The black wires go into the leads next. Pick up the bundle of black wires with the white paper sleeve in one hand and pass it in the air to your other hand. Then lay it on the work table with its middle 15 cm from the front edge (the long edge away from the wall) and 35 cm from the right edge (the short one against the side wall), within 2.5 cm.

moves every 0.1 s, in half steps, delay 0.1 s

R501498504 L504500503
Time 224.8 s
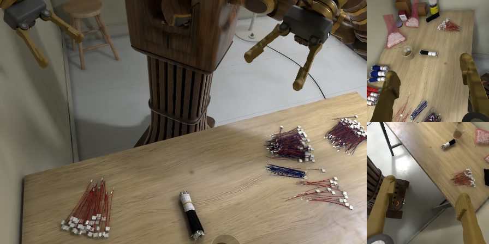C550 R434594379567567467453504412100e393518466 L548580348445563446431501572100e636588408

L501498504500500500500
L502500498502496498500
L506506487507490495500
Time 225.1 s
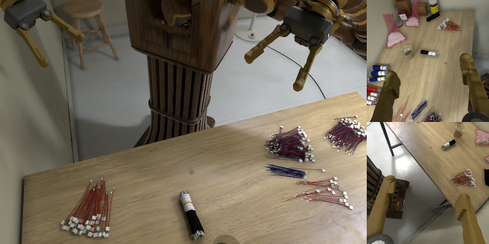C550 R434594379567567467453504412100e393518466 L548580348445563446431501572100e636588408

L509514471513482494500
L513520458520472491500
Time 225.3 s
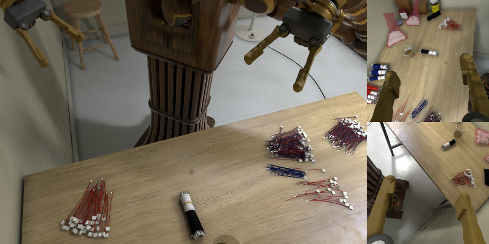C550 R434594379567567467453504412100e393518466 L548580347446565446429501571100e636587407

L514528443522464488500
L509536435525458486500
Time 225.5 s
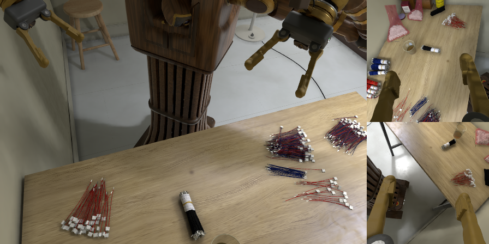C550 R434594379567567467453504412100e393518466 L549583342454570446423498564100e635580402

L502544425523452484500
L493554420521446483500e443392395
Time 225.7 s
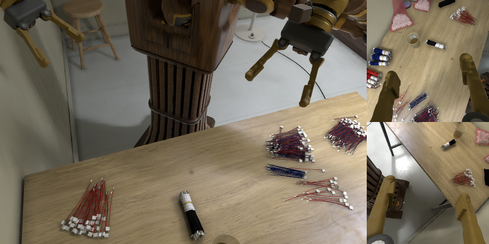C550 R434594379567567467453504412100e393518466 L550585338461574446417498556100e635577400

L479564417517444483500e421406381
L461576420513442484500e398426369
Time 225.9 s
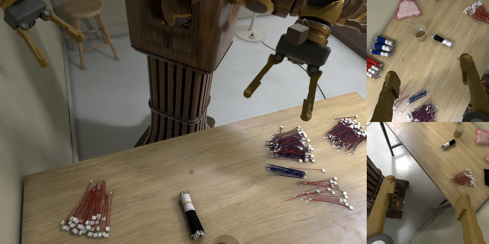C550 R434594379567567467453504412100e393518466 L550589331473580446410499543100e632569393

L444588426508444487500e377454364
R501500504 L430598435502446488500e364478368
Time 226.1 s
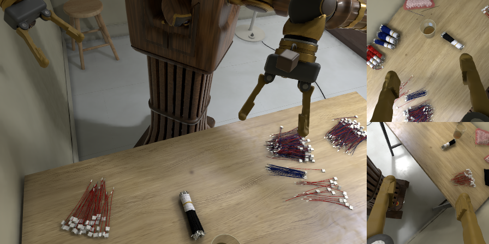C550 R434594379567567467453504412100e393518466 L547595324487584447404502527100e625562384

L419608450497448491500e351506376
L408616466495452495500e346528389
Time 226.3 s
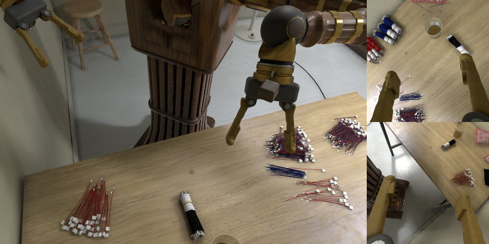C550 R434594379567567467453504412100e393518466 L542604317499585447401505511100e616559374

L402622481492458501500e344554405
L401620498489464504500e350568424
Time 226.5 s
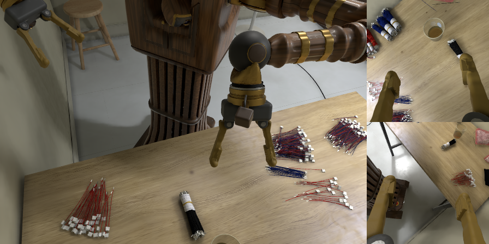C550 R434594379567567467453504412100e393518466 L534613313508584447400508496100e604561365

Re499512467 L405614512489468506500e361576444
L413606524491474507500e375578461
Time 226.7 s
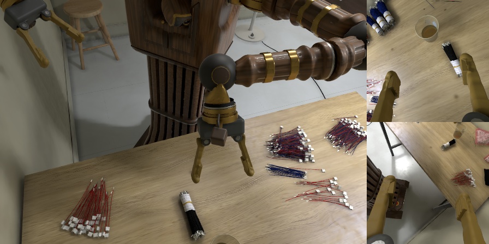C550 R434594379567567467453504412100e393518466 L524626312515583446402507482100e588568356

L424590530492478509500e395568474
L440572531492484509500e413562485
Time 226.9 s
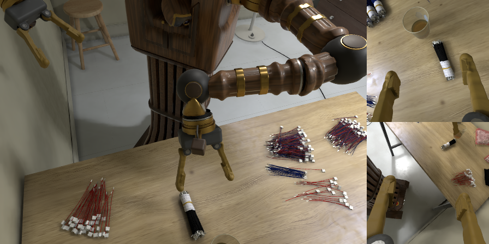C550 R434594379567567467453504412100e393518466 L518633313518582445403505476100e583571354

L457552525495488507500
L475530518
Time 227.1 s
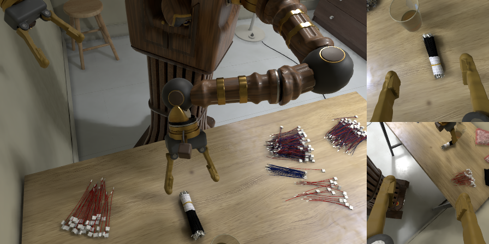C550 R434594379567567467453504412100e393518466 L512640316519581445405502470100e576576353

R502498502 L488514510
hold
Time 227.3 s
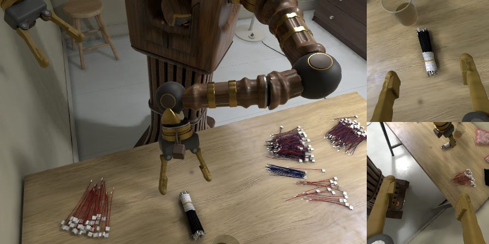C550 R434594379567567467453504412100e393518466 L509644317519581444405500468100e573579353

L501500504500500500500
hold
